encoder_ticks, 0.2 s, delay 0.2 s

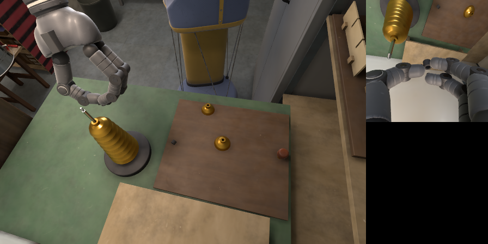R joints 143 50 -120 109 -68 18 62, 790 -294 1286, 43 16 -89, -2 98 17, 3, tips 0 -15 159, 15 14 161, -15 7 158. Torso joints 653. Base. Camera 1039 -103 1624, -47 -7 -88, 5 99 -10
3673,2614,682,3291,1278,2250,2755,3,0,-15,159,15,14,161,-15,7,158,653,0,0,2048

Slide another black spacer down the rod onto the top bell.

3694,2652,655,3267,1245,2245,2722,0,0,-10,156,15,7,158,-15,7,158,653,0,0,2048
